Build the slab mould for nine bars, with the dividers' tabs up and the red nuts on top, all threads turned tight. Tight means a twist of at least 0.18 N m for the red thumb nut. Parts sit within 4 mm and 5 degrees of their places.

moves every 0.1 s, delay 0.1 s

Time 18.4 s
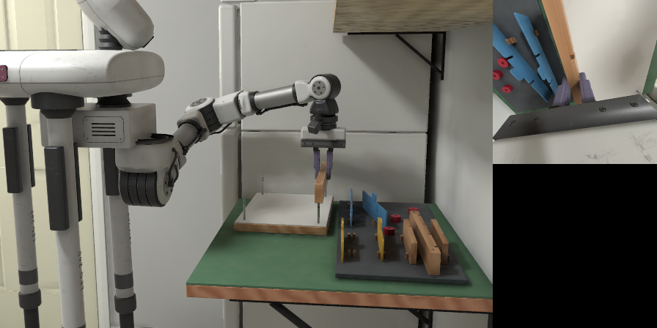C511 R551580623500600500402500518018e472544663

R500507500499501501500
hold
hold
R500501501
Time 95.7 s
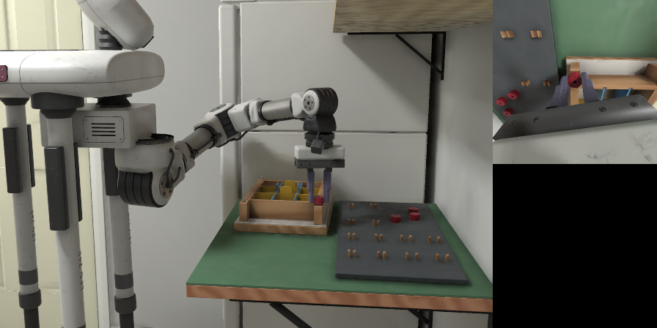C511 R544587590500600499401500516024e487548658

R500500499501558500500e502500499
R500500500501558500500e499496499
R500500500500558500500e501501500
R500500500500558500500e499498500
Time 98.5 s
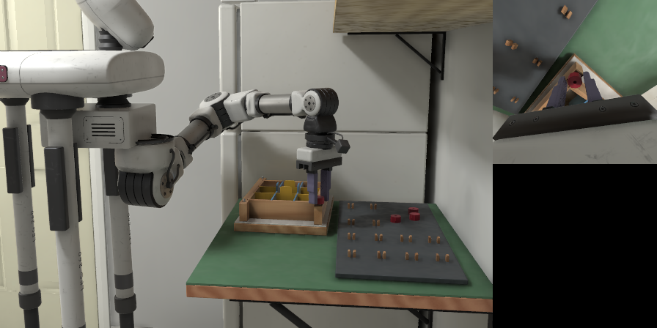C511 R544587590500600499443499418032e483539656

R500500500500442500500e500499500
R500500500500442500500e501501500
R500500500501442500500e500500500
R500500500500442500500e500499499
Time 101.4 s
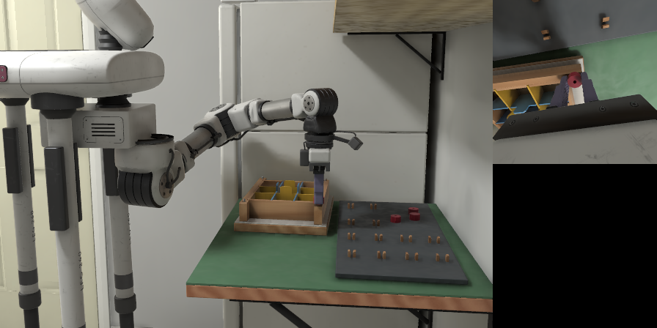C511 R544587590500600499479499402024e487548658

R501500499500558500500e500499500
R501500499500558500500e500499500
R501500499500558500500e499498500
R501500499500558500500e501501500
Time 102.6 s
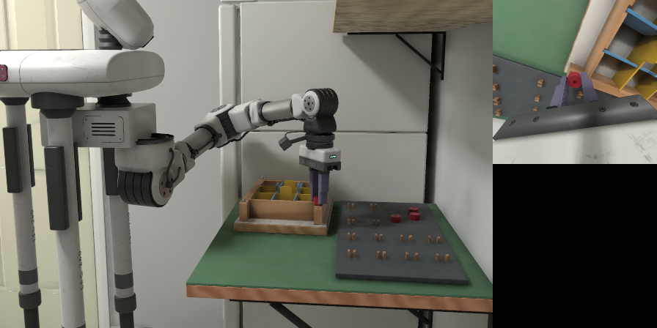C511 R544587590500600499479501598024e487548658

R500500499500558500500e501501500
R500500499500554500510
R500500499500534500508
R500500500500512500500
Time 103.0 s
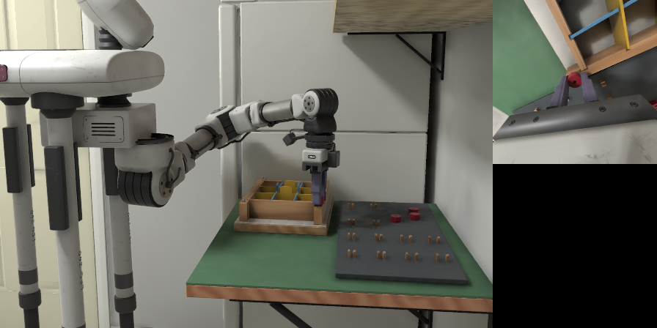C511 R544587590500600499551501586024e488550658

R500500500
R500500500500496500500
R500500500500476500500
R500500500500454500500e491481499
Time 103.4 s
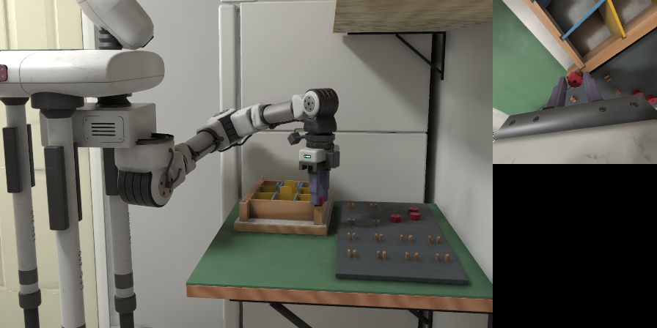C511 R544587589500600499554501584032e488550658

R500500500500444500500
R500500501500442500500
R500500500500442500500
R500500500500442500500e494488498
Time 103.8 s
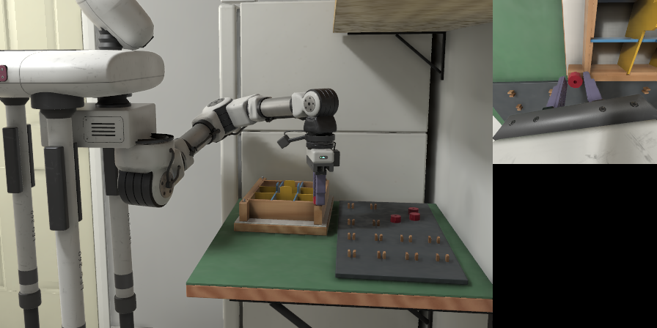C511 R544587590500600500486500599032e485543657

R500499500500442500500e498497500
R500500500500442500500e499499500
R500500500500442500500e500501501
R500500500500442499500e498498500
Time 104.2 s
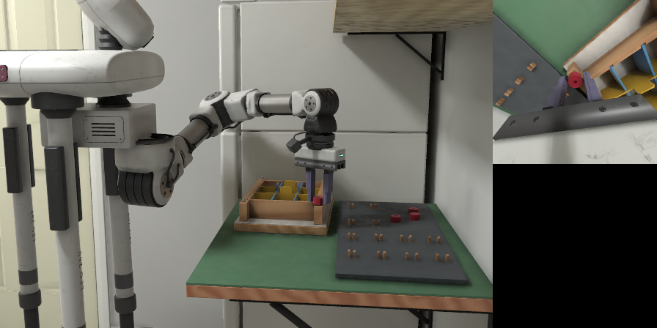C511 R544587590500600500415500553032e483539656

R500500500500442499500e500502501
R500500500500442500500e502506502
R500500500499442500500e500501500
R500500500500442500500e500500500
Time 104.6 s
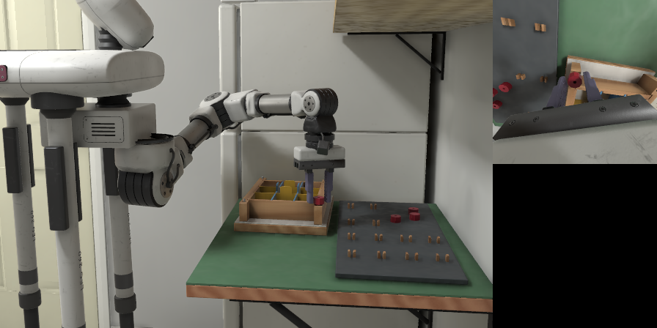C511 R544587590500600500405500469032e483540657

R500500500500442500500e500499500
R500500500500442500500e501501500
R500500500500442500500e498496499
R500500500500442500500e499498499
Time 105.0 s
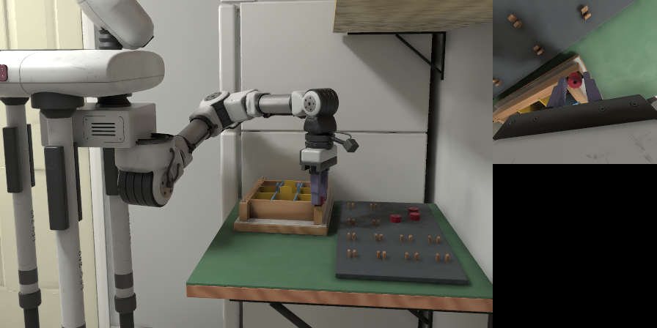C511 R544587590500600499473499404032e483539656

R500500500500442500500e502504501
R500500500500442500500e501501500
R500500500500442500500e501501500
R500500500500442500500e500500500
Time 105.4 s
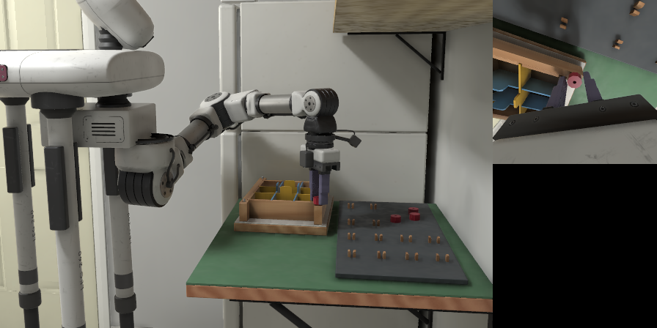C511 R544587590500600499546499411032e483539657

R500500500500442500500e500500500
R500500500500442500500e498496499
R500500500500442500500e499497499
R500500500501446500494e497492498
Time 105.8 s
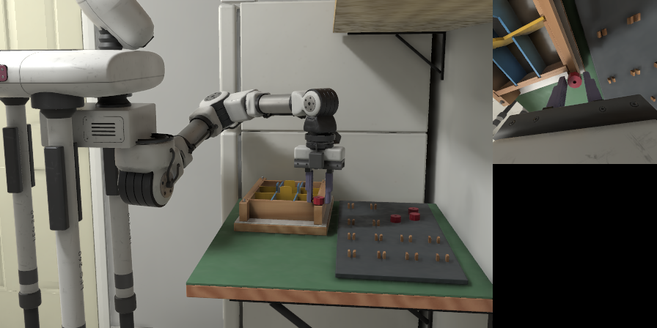C511 R544587590500600499599500489032e483539656

R500500500500466500500
R500500500500487500500
R500500500500498500494
hold
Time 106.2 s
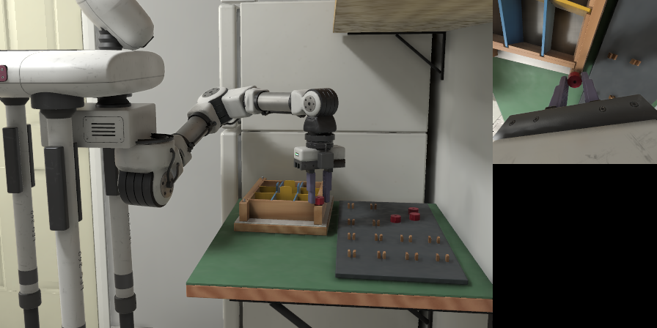C511 R544587590500600499595500531025e482536656

hold
hold
R500500500500500500494
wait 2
R500500500500524500500
R500500500500549500500
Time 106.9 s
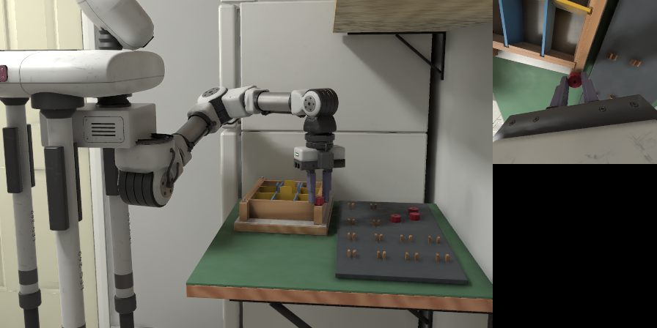C511 R544587590500600500596500526024e482538656

R500500500500558500500e512526505
R500500500500558500500
R500500500500557500500e508518502
R500500500500557500500e503507500
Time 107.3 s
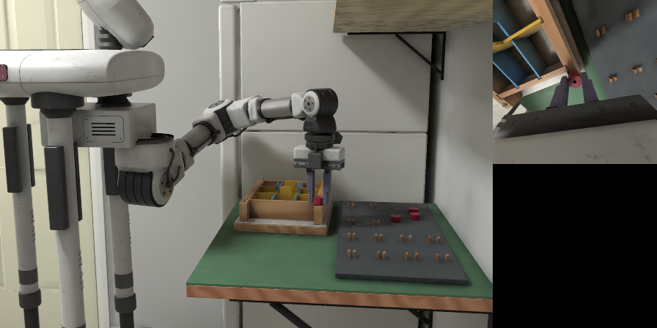C511 R544587590500600499583500444024e487548658

R500500500500558500500e499497499
R501500500500558500500e501501500
R501500500500558500500e501499499
R501500499500558500500e501501500
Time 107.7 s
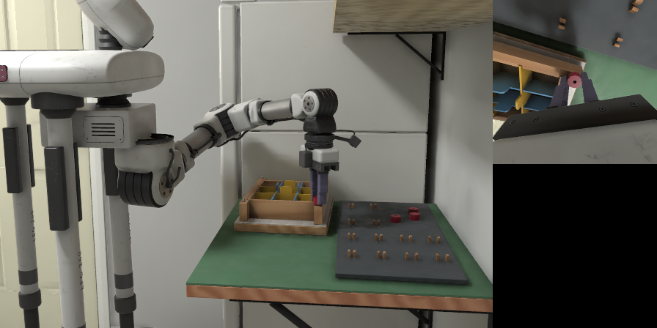C511 R544587590500600499512499401024e487548658

R501500499500558500500e501499499
R501500499500559500500e501501500
R501500500500558500500e499496499
R501500499500558500500
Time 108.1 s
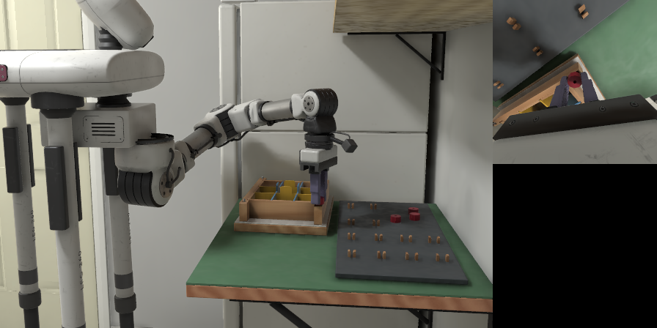C511 R544587590500600499431499427024e486548658

R500500499500558500500e500498499
R500500499500558500500
R500500499500558500500e499498500
R500500499500558500500e500497499
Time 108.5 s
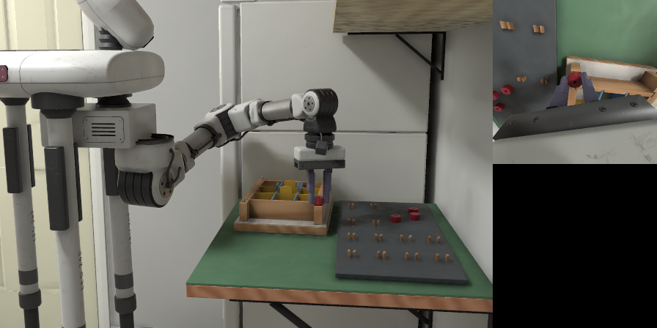C511 R544587590500600499400500494024e487549658

R500500499500558500500e500497499
R500500499500559500500e501501500
R500500499500558500500e500498499
R500500499500558500500e501501500
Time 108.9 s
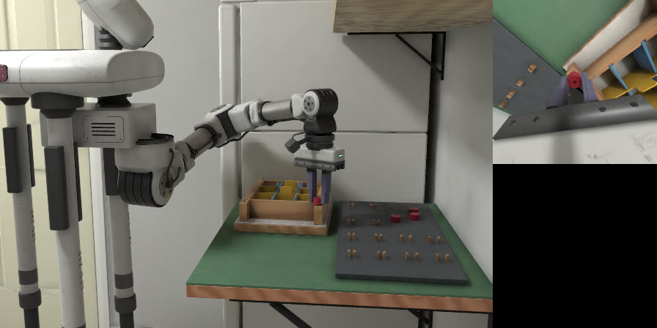C511 R544588590500600499440501580024e487548658

R500500499500558500500e501501500
R500500499500558500500e501502500
R500500499500558500500e501500499
R500500499500555500510
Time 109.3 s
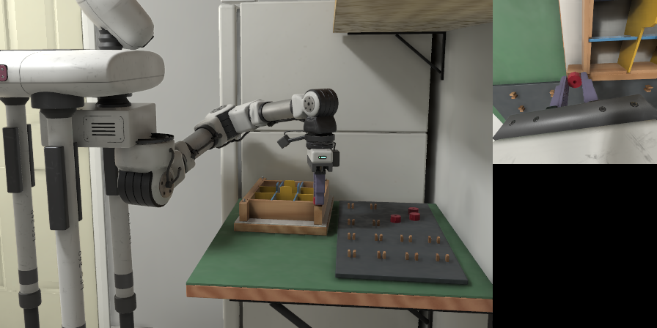C511 R544588590500600499511501599024e487549658

R500500500500534500508
R500500500500512500500
hold
R500500500500496500500
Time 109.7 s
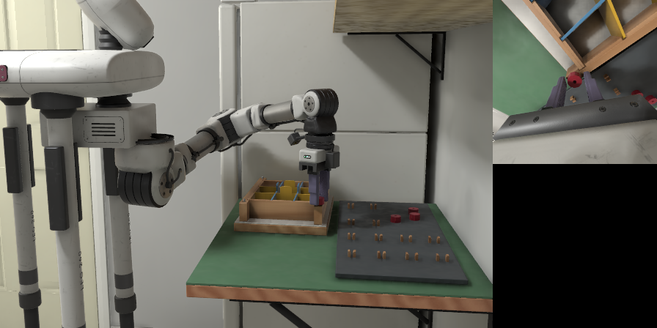C511 R544588590500600499560501580034e488551658

R500500500500476500500e495488499
R500500500500454500500
R500499500500444500500
R500500500500442500500e489474496
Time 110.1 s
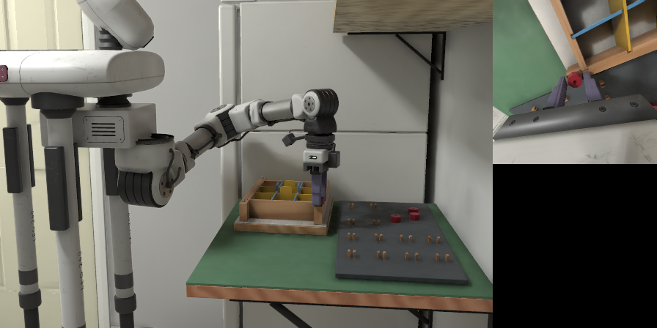C511 R544588590500600499518501598032e485545657

R500500500500442500500e491480496
R500500500500442500500e496491498
R500500500500442500500e500500500
R500500500500442500500e499498500
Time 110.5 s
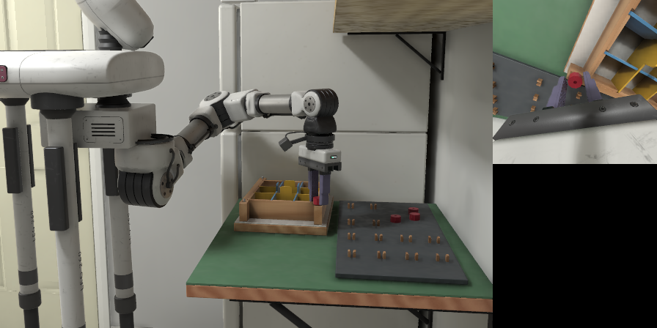C511 R544588590500600500445500584032e483539656

R500500500500442499500e500502501
R500500500500442499500e499500501
R500500500500442500500e500500500
R500500500500442500500e501501500
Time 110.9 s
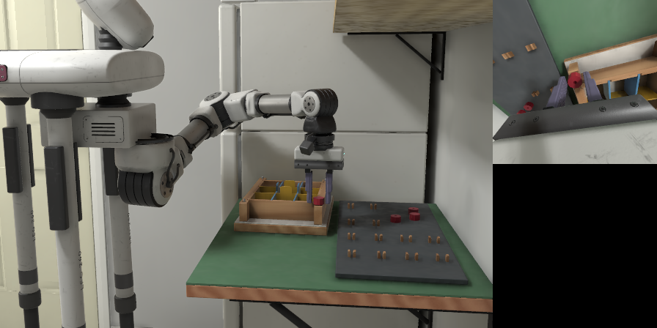C511 R544588590500600500400500501032e483539656

R500500500500442500500e499499500
R500500500500442500500e500501501
R500500500500442500500e499499500
R500500500500442500500e500501500
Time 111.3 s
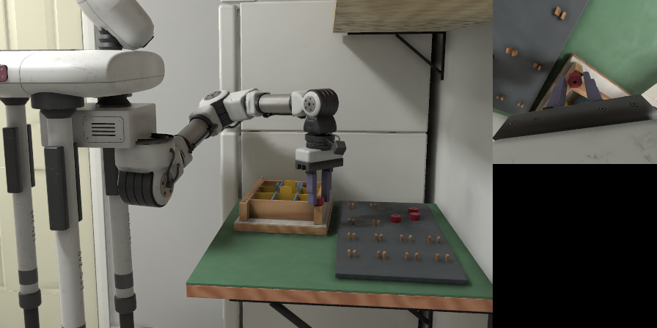C511 R544588590500600500435500424032e483539656

R500500500500442500500e501506502
R500500500500442499500e499500501
R500500500500442499500e499498500
R500500500500442500500e498496499
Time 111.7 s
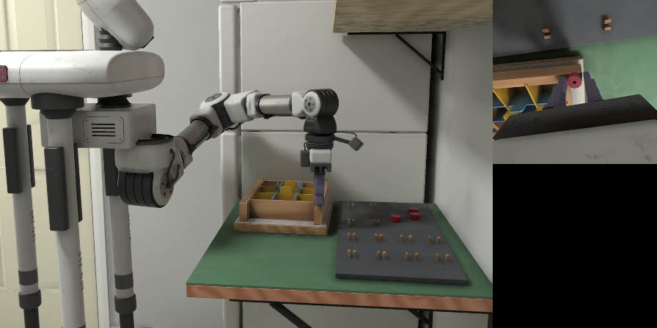C511 R544588590500600499505499400032e483540657

R500500500500442500500e501501500
R500500500500442500500e502505501
R500500500500442500500e501501500
R500500500500442500500e500498499
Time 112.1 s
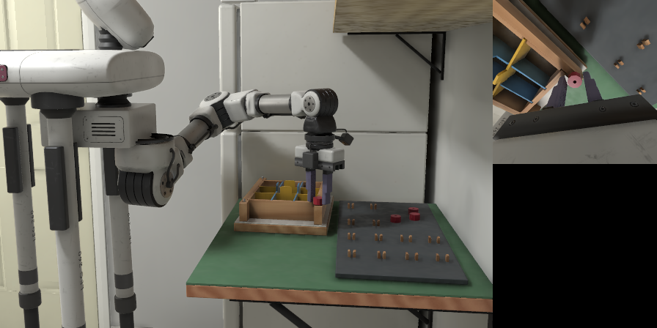C511 R544588590500600499579500439032e483540657

R500500500500442500500e498495499
R500500500500446500494
R500500500500466500500
R500499500500488500500
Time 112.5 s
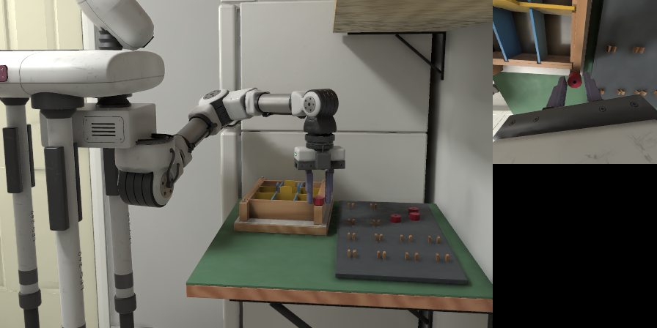C511 R544588590500600500598500519032e482537656

R500500500500498500500
R500500500500500500494
hold
hold
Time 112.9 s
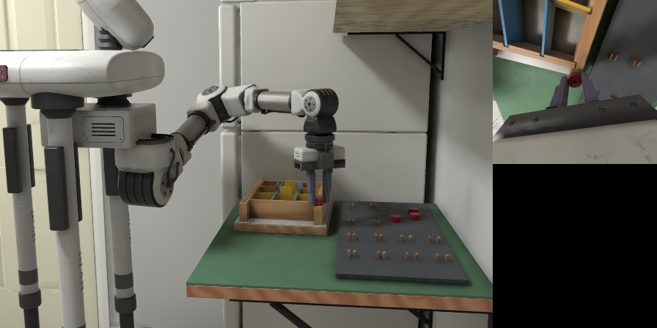C511 R544588590500600500595500530025e481535655

hold
R500500500500524500494
R500500500500548500500e510525507
R500500500500557500500
R500500500500558500500
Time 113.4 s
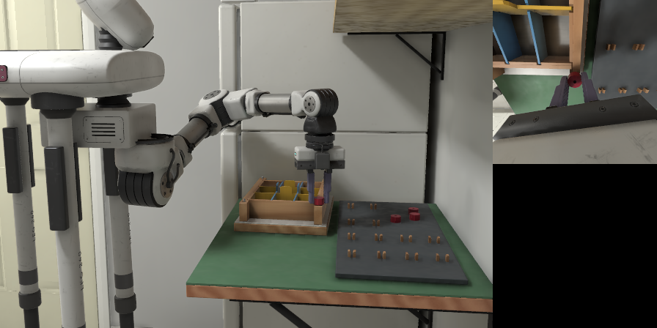C511 R544588590500600500599500485024e485543657

R500500500500558500500
R501500500500558500500e504509501
R501500500500558500500e502504500
R501500500500558500500e500499500
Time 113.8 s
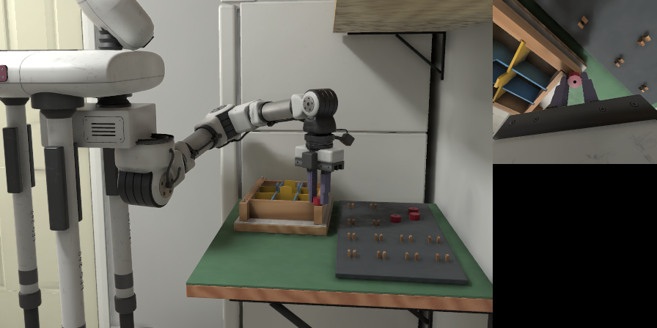C511 R544588590500600499552499415024e487549658

R501500500500558500500e499496499
R501500500500558500500e500497499
R501500500500558500500e501500499
R501500499501558500500e502500499
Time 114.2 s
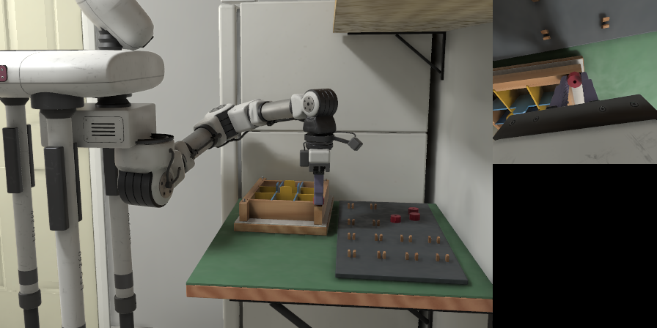C511 R544588590500600499479499402024e486548658

R501500499501558500500e502500499
R501500499500558500500e500499500
R501500499500558500500e498496500
R501500499500558500500e500500500
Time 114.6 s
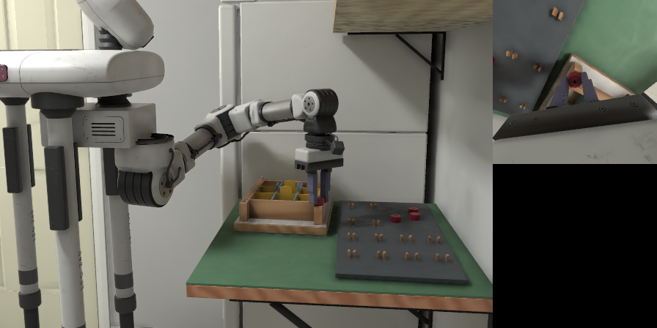C511 R544588590500600500407500463024e487548658

R500500499500558500500e499498500
R500500499500558500500e501502500
R500500499500558500500e500499500
R500500499500558500500e501501500
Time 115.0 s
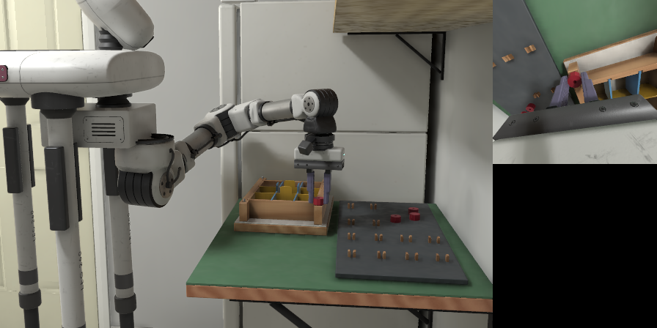C511 R544588590500600500412500547024e487548658

R500500499500558500500e499496499
R500500499500558500500e501502500
R500500499500558500500e500500500
R500500499500559500500e502503500
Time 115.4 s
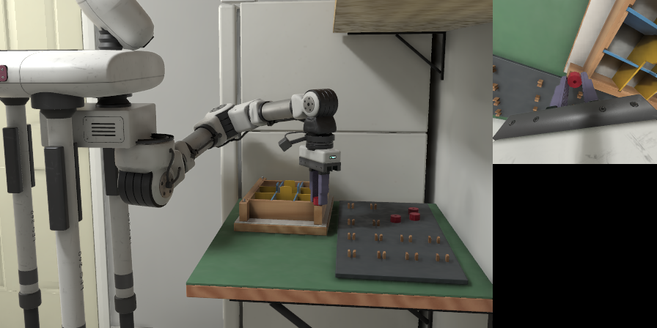C511 R544588590500600499468501595024e487549658

R500500499500558500500
R500500499500554500510e503506500
R500500500500534500507e498494499
R500500500500512500500
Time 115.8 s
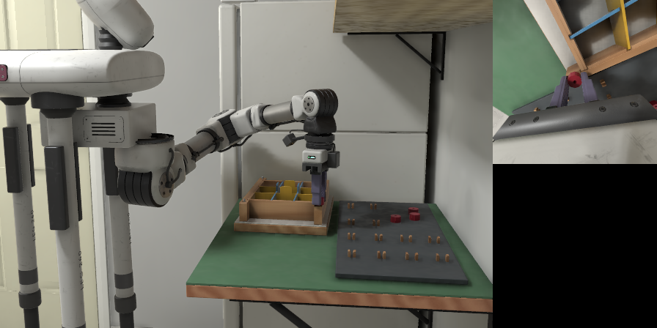C511 R544588590500600499550501586024e488551658

R500500500
R500500500500496500500
R500500500500476500500
R500500500500454500500
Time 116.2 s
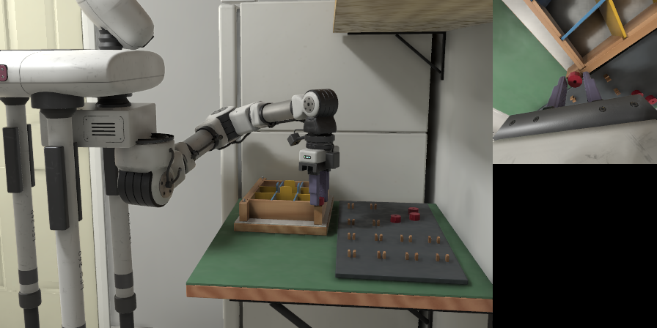C511 R544588589500600499558501582031e487550658

R500500500500444500500e489474496
R500500500500442500500
R500500501500442500500e495489498
R500500500500442500500e499498500
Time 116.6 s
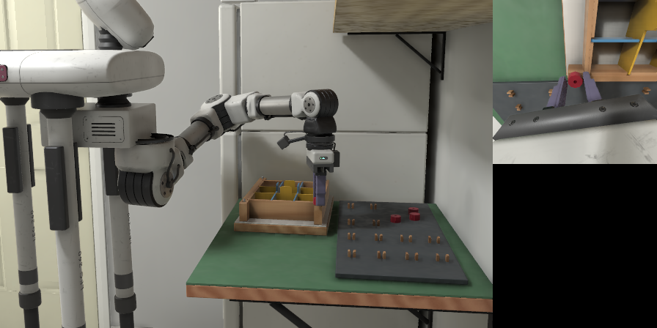C511 R544588589500600500485501599031e483540657

R500500500500442500500e500501500
R500499500500442500500e500502501
R500499500499442500500e499499500
R500500500500442500500e500501501
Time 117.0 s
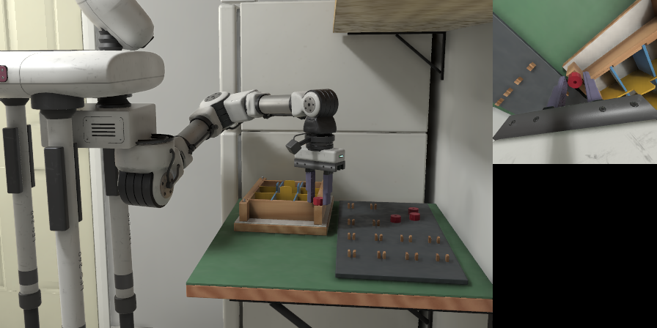C511 R544588590500600500415500552031e483540657

R500501500500442500500e500500500
R500500500500442500500e500500500
R500500500500442500500e500500500
R500500500500442500500e500500500
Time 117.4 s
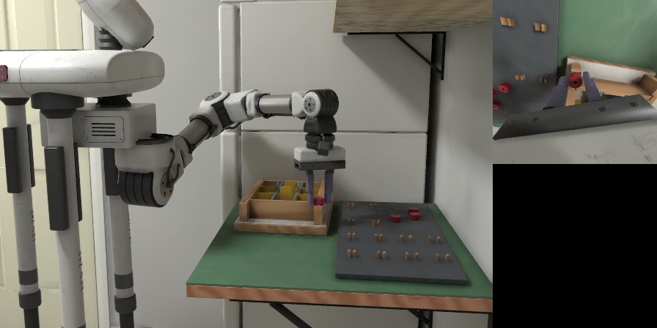C511 R544588590500600499405500469031e483540657

R500500500500442500500e501503501
R500500500500442499500e499499500
R500500500500442499500e500501500
R500500500500442500500e500500500
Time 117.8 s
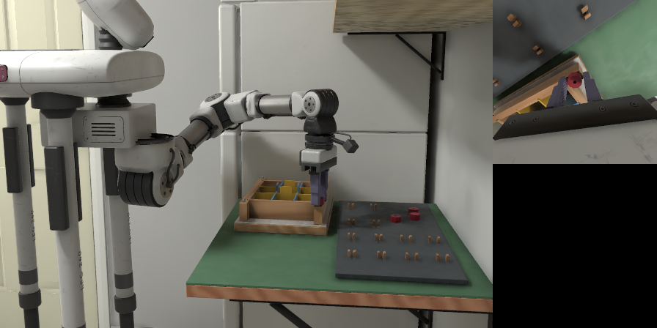C511 R544588590500600499463499407031e483540657

R500500500500442500500e501501500
R500500500500442500500e501501500
R500500500500442500500e499497499
R500500500500442500500e501501500
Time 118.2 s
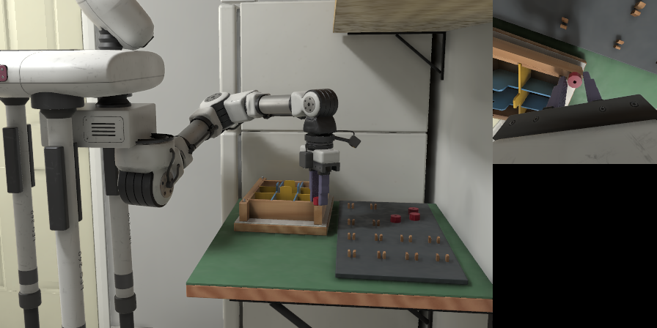C511 R544588590500600499556499417031e483540657

R500500500500442500500e499497499
R500500500500442500500e500500500
R500500500500442500500
R500500500500446500494e494485496
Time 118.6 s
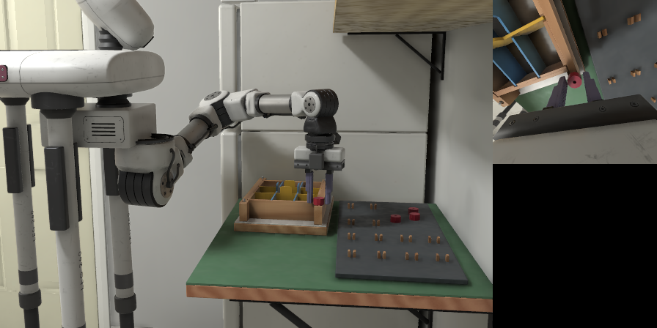C511 R544588590500600500598500479031e483539657

R500500500500466500500
R500500500500488500500
hold
R500500500500500500494
